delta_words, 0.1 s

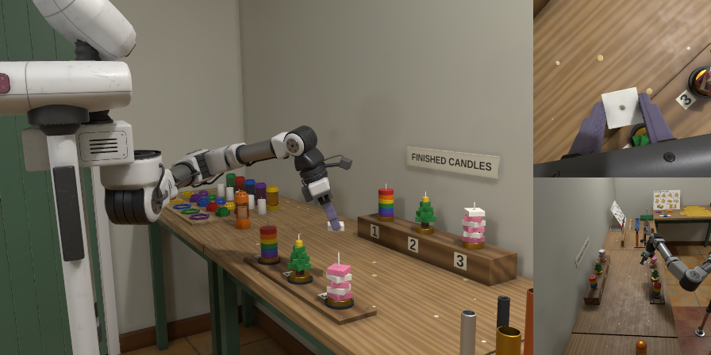R 161 326 1223, 37 93 -2, -9 1 -100, 39. Base. Camera 483, -1 17 99, 100 3 0

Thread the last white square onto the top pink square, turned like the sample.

R left 8 up 5 near 58 tipnear 1 ccw 2 close 6 B500500500
